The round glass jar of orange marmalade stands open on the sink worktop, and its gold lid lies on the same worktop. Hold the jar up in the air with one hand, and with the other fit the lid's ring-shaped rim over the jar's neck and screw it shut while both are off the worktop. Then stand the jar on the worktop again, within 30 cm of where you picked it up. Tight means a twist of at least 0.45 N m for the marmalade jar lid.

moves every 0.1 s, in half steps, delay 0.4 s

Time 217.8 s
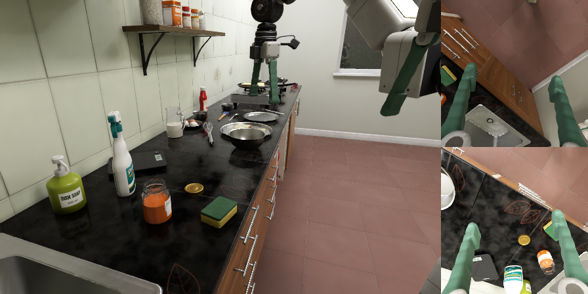C522 R533541459500600500534500406124e598449492 L577529343500600500534500406124e621446283

hold
R502502499498496501500 L498502501502498499500
R504504499496492501500 L497504503504498499500e501500496
R508506499491484503500 L493508509508494497500e502500493
R512510498486472507500 L488512513512490498500e494510483
R515514499483462511500 L483518519516486496500
R516518496481454513500 L478522523521482494500
R514520491482448515500 L471526525527478492500
R509520490485446518500 L468530529531476493500
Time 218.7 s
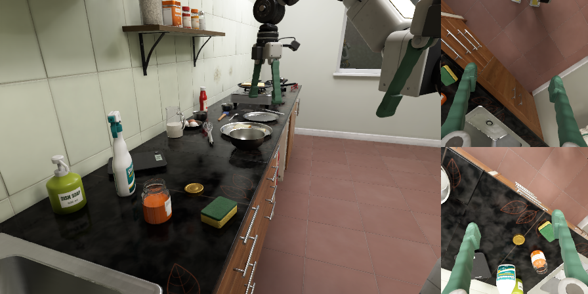C522 R534542458498600495543496410124e600451495 L576530344501600504537503407124e621446282

R507520489489448521500 L468532531531474493500
R503522486492448524500 L469532532531472491500
R499522485496448525500 L467532533531474493500
R492522484499448526500 L465532532533474492500
R484522480502450529500 L467532531533474492500
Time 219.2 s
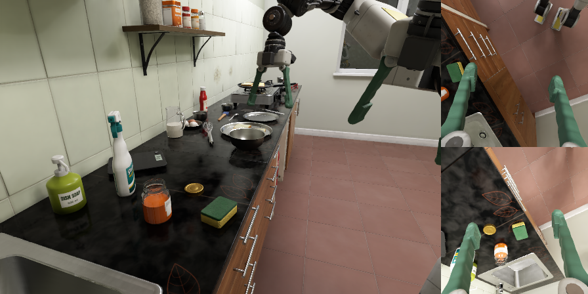C522 R538548457490597476580493441124e609465511 L569538351504596528555521419124e613459271

R481524477505450530500 L467532531531474493500
R477524477509452531500 L467530531531472493500
R470524475512452534500 L467530531533472492500
R464524471514454533500 L464530530533474492500
R459524468516456533500 L464532530531474493500e496606476
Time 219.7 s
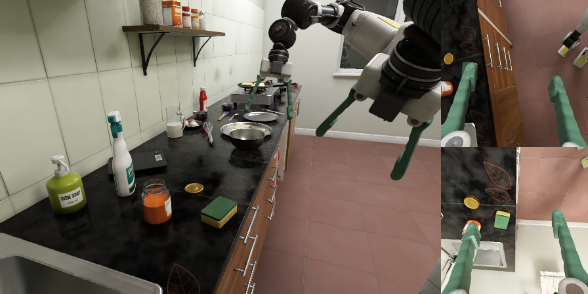C522 R536553452481593467597513482124e613477519 L561546359502584553574535442124e605481258

R452524466518456532500e459514492 L466530529530474494500e501602480
R450522467520460531500e451516488 L469528526530476494500e504590482
R451520469520464527500e452500479 L471526525527478492500
R451516469520466525500e455478469 L473522525525478493500
R450516467519468523500 L476522521524480496500
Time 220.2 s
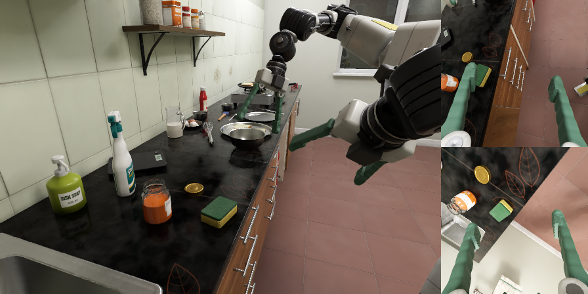C522 R526561444468589467584543534124e607481519 L550555369490563577589541478124e603507249

R445516467520468520500 L475522520524480496500
R441518466522468520500 L473524520525480493500
R435518462522466520500 L470524524526478495500
R425520457526462520500 L469528526528476494500
R417522451530458519500 L467530527531474493500
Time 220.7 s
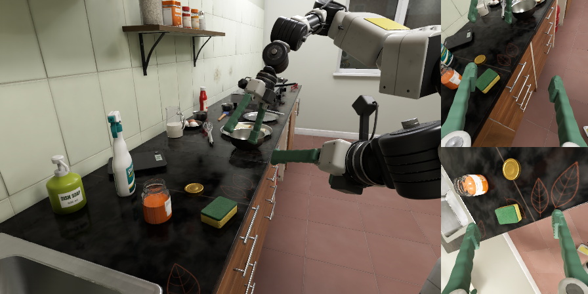C522 R512566435458586471555550568124e593478512 L542562376476544586593537507124e604529247

R413522448531458514500 L463530526531472493500
R411520449530458513500e430498406 L465528526531474493500
R411518449529460509500e433522420 L469526526530476494500
R413518453527462505500e434542428 L470526524525476493500
R418516455524464502500e442546434 L475522520521480494500
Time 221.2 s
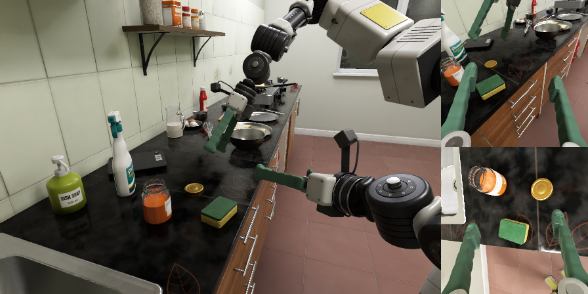C522 R492572422453585477517535592124e575468491 L533569383459523588590524536124e609552251

R428516460522468501500e448546434 L478518516519484495500
R441512466519476500500e459542438 L482512515516486496500
R454508474515482499500e470532447 L486508514512490498500
R470504483508488499500e482520462 L489504510508492499500
R481502490504492501500e490512478 L495502508
